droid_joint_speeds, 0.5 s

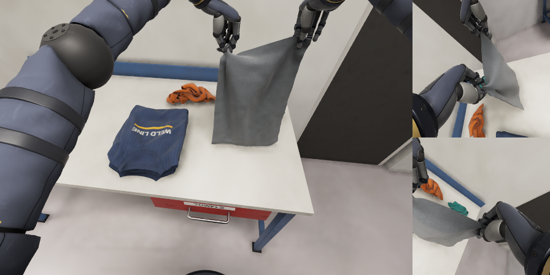R joints 100 31 -75 70 66 -81 39, 702 -194 1250, 5 0 -100, 100 -2 5, 0, tips 12 37 125, 21 51 126, 4 51 126, -13 47 122, -28 49 109. L joints 101 4 -80 30 110 -73 -39, 708 7 1223, 3 -4 -100, -43 90 -5, 0, tips 16 -43 123, 22 -59 127, 4 -56 125, -12 -50 122, -27 -53 110. Torso joints 764. Base. Head 6 49. Camera 128 7 1473, 66 7 -75, 10 -100 0

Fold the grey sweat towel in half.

[-0.11, 0.14, -0.01, 0.31, -0.07, 0.01, 0.19, 1.00, 0.000, 0.000, 0.000, 0.000, 0.000, 0.000, 0.000, 0.000, 0.000, 0.000, 0.000, 0.000, 0.000, 0.000, 0.000, -0.11, 0.25, -0.06, 0.55, -0.06, 0.19, 0.25, 1.00, 0.000, 0.000, 0.000, 0.000, 0.000, 0.000, 0.000, 0.000, 0.000, 0.000, 0.000, 0.000, 0.000, 0.000, 0.000, -0.001, 0.000, 0.000, 0.000, 0.00, 0.00]
